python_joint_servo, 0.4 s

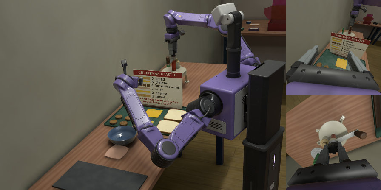R joints 145 14 30 59 114 115 156, 576 -218 233, 0 0 -100, -4 100 0, 29. L joints 145 107 71 123 112 69 -55, 428 304 265, 60 -75 -27, -80 -59 -13, 94. Torso joints 607. Base. Camera -663 1327 844, 64 -65 -41, -73 -67 -9
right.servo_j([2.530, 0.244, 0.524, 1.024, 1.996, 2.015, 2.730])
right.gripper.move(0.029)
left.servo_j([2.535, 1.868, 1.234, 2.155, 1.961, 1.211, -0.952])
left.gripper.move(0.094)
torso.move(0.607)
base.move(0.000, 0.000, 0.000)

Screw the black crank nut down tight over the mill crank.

right.servo_j([2.537, 0.236, 0.507, 1.030, 2.018, 2.003, 2.950])
right.gripper.move(0.042)
